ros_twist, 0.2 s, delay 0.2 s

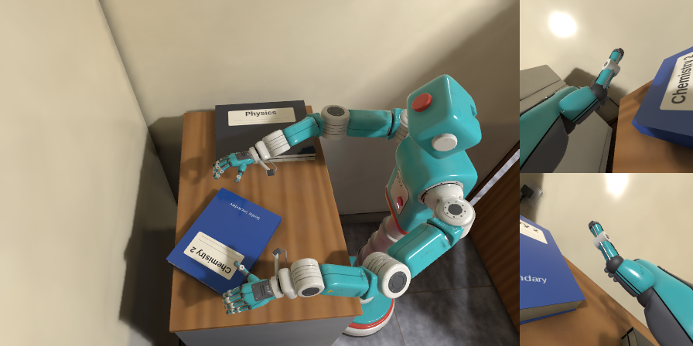R 576 -34 61, 53 32 -79, 82 5 57, 13, tips 70 41 41, 14 64 82, 3 65 83, -8 65 80, -20 72 66. L 562 279 62, 56 -10 -82, -81 -30 -51, 11, tips 70 -41 41, 14 -62 82, 3 -62 83, -8 -62 80, -20 -72 66. Camera 531 514 824, -5 -59 -81, -100 8 0

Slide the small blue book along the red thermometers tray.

right_twist: {linear: {x: -0.003, y: -0.001, z: 0.001}, angular: {x: 0.00, y: 0.00, z: 0.00}}
right_gripper: {position: 0.014}
right_thumb: {thumb_x: 0.000, thumb_y: 0.000, thumb_z: 0.000}
right_index: {index_x: 0.000, index_y: 0.000, index_z: 0.000}
right_middle: {middle_x: 0.000, middle_y: 0.000, middle_z: 0.000}
right_ring: {ring_x: 0.000, ring_y: 0.000, ring_z: 0.000}
right_little: {little_x: 0.000, little_y: 0.000, little_z: 0.000}
left_twist: {linear: {x: -0.003, y: -0.001, z: 0.001}, angular: {x: 0.00, y: 0.00, z: 0.00}}
left_gripper: {position: 0.011}
left_thumb: {thumb_x: 0.000, thumb_y: 0.000, thumb_z: 0.000}
left_index: {index_x: 0.000, index_y: 0.000, index_z: 0.000}
left_middle: {middle_x: 0.000, middle_y: 0.000, middle_z: 0.000}
left_ring: {ring_x: 0.000, ring_y: 0.000, ring_z: 0.000}
left_little: {little_x: 0.000, little_y: 0.000, little_z: 0.000}
